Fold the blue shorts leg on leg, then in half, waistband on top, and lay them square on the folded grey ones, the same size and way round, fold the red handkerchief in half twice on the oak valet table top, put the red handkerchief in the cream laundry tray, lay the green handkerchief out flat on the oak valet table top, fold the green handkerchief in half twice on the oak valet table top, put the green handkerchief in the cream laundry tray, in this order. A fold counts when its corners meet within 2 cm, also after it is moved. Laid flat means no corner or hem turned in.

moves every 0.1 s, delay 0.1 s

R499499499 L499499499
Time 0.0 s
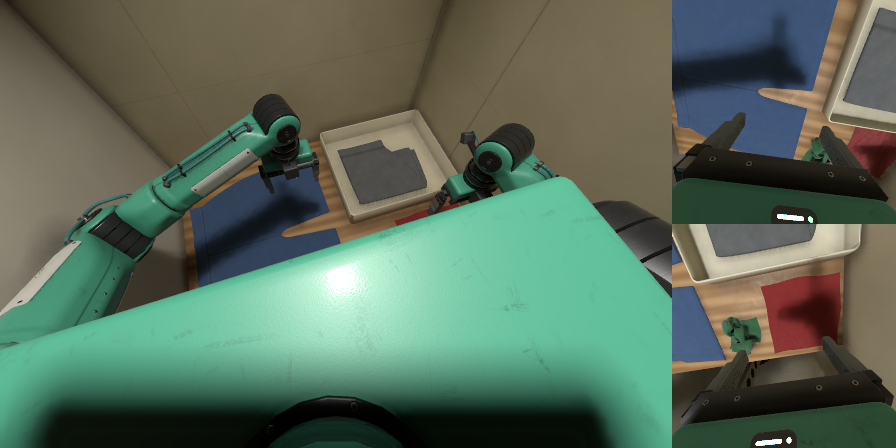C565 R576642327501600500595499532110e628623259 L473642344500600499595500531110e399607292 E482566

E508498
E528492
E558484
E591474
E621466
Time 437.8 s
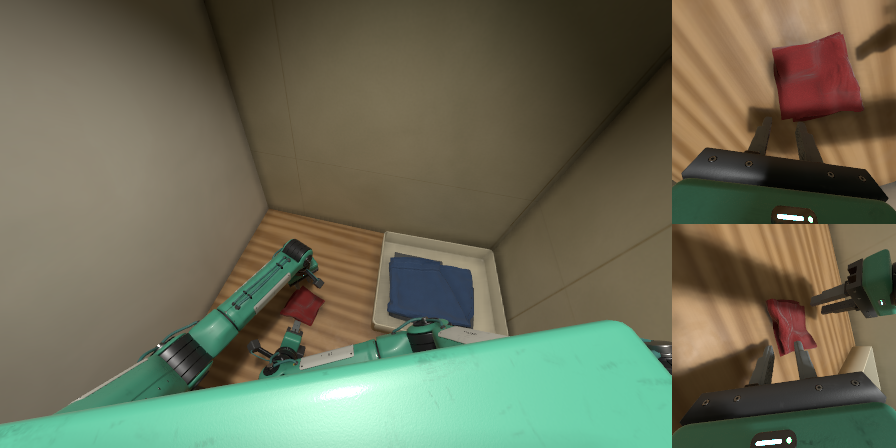C551 R469708310504566575534428561030e555646283 L471714350498600503418500443035e423641272 E491552

L486503494501493501500
L485505494502492501500
L486509494502490501500
L490512495501489501500
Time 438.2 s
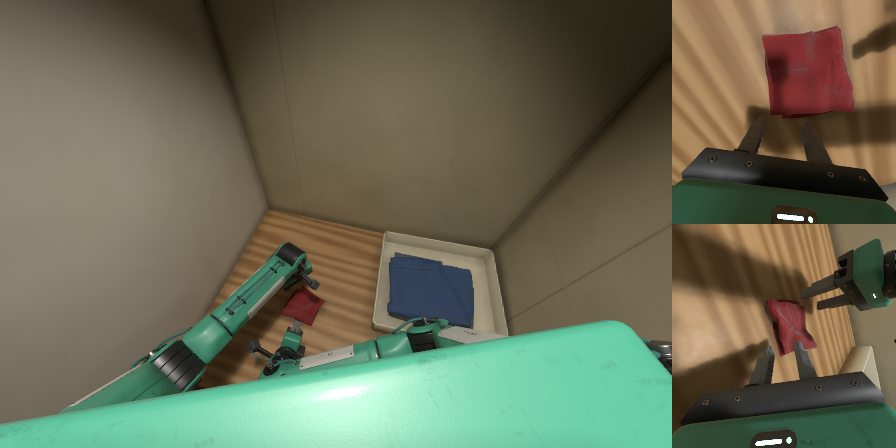C551 R469708310504566575534428561030e555646283 L466715348497600504424500435052e420642269 E491552

L495514496501492501500
L500514497
L502512498
L502508499
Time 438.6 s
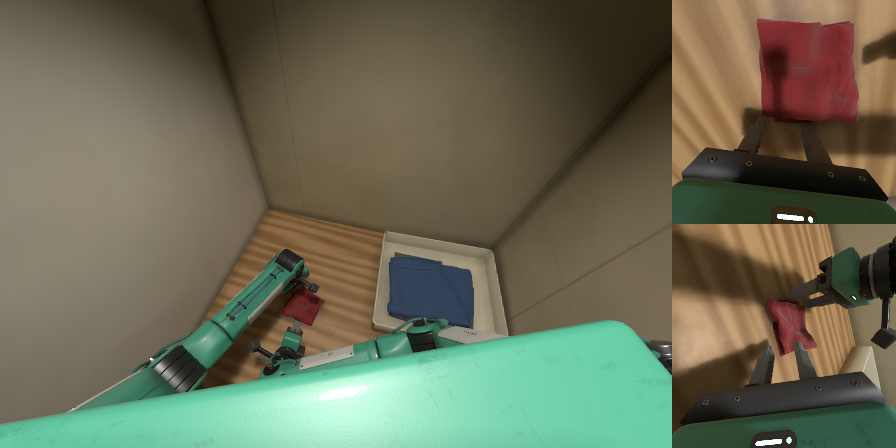C551 R469708310504566575534428561030e555646283 L464722347495600505431500428052e421643267 E491552

L502504499
hold
hold
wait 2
L500500499
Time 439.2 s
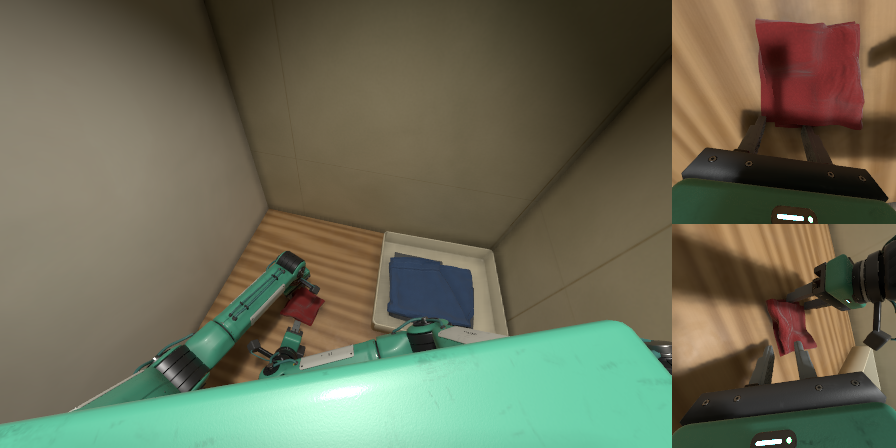C551 R469708310504566575534428561030e555646283 L464723347495600505431500428052e422644267 E491552

L500501499
L500502499
hold
L500502499
hold
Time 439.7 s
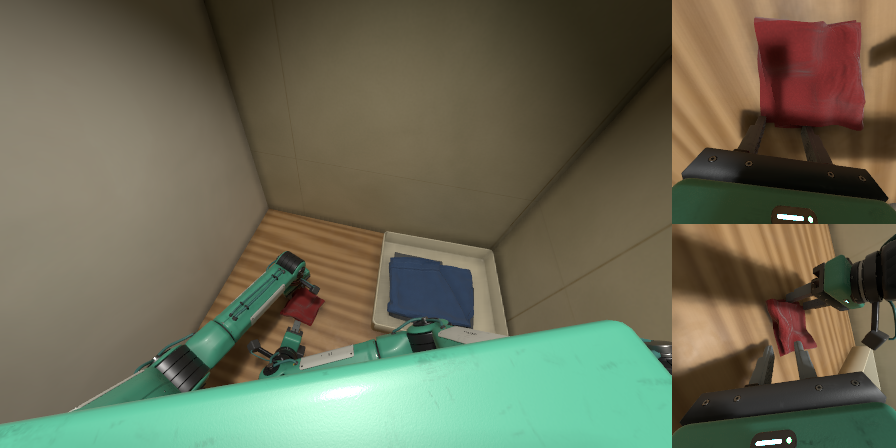C551 R469708310504566575534428561030e555646283 L464724347495600505431500428052e422644267 E491552

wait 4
L500501499
L500501499500500500496
hold
hold
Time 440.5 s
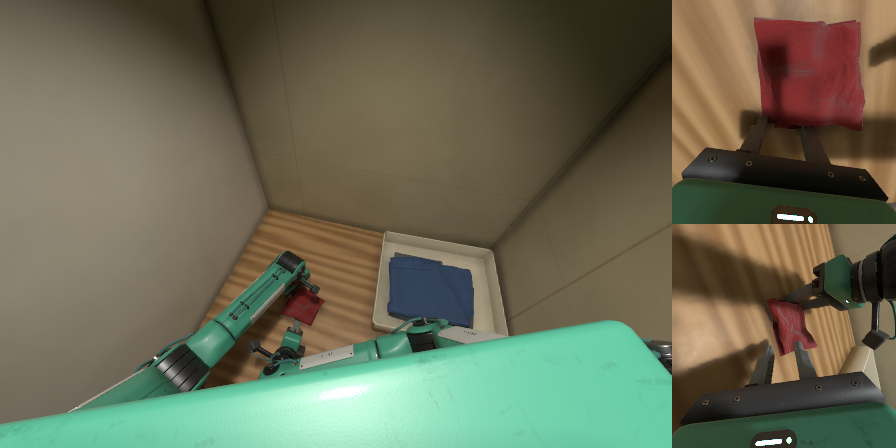C551 R469708310504566575534428561030e555646283 L464724347495600504431500428049e422643267 E491552

L500502499
L500502499501500500496
hold
hold
L501501499500500500500
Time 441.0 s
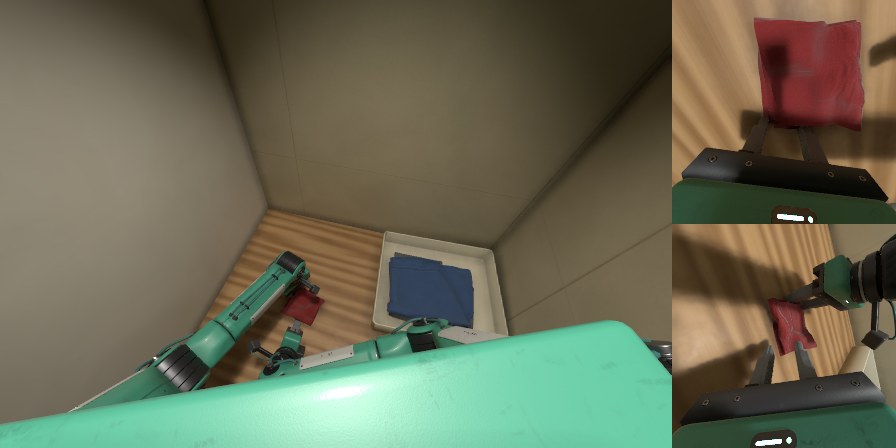C551 R469708310504566575534428561030e555646283 L464724347495600505431500428045e422643267 E491552

L501502499500500500496
hold
L500501499
hold
L500502499500500500496
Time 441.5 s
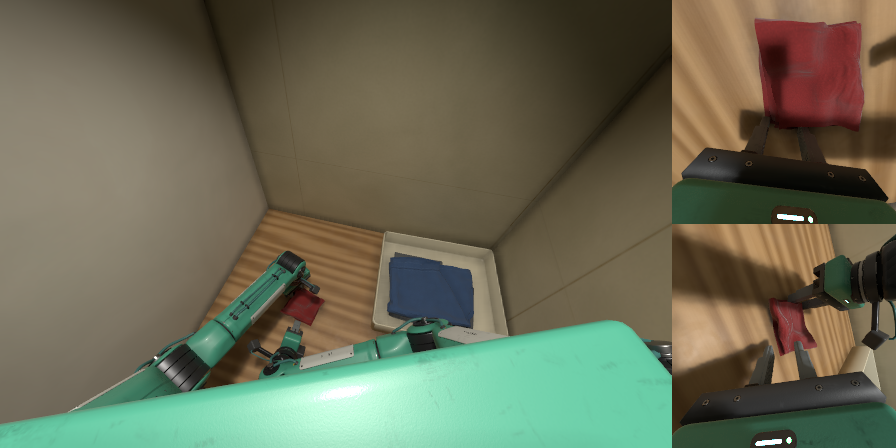C551 R469708310504566575534428561030e555646283 L464724347495600504430500428041e422643267 E491552

hold
L500501499500500500497
hold
L500502499501500500497
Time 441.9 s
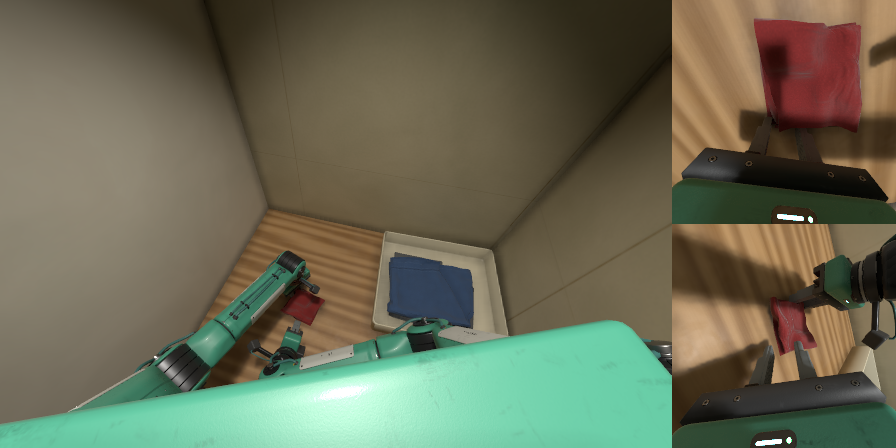C551 R469708310504566575534428561030e555646283 L464724347495600504430500428035e422643267 E491552

hold
L500502498500500500497
hold
L500501499
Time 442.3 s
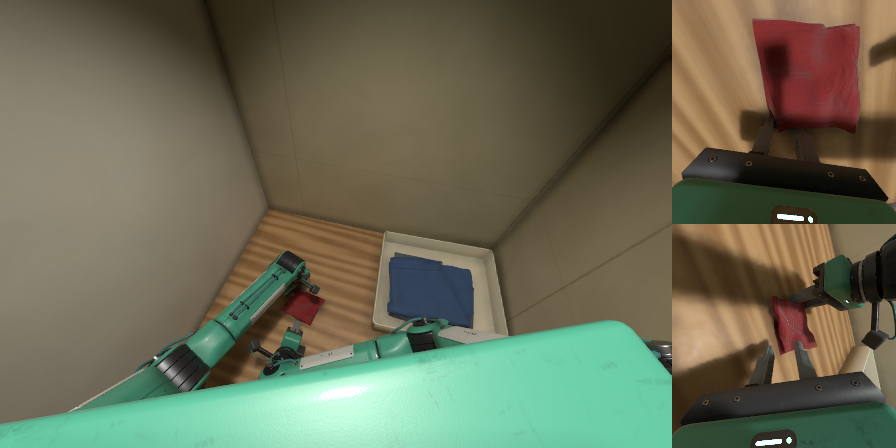C551 R469708310504566575534428561030e555646283 L464724347495600504430500428029e422643267 E491552

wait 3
L500499499
L500495499
L500489499
L500484500500500500511
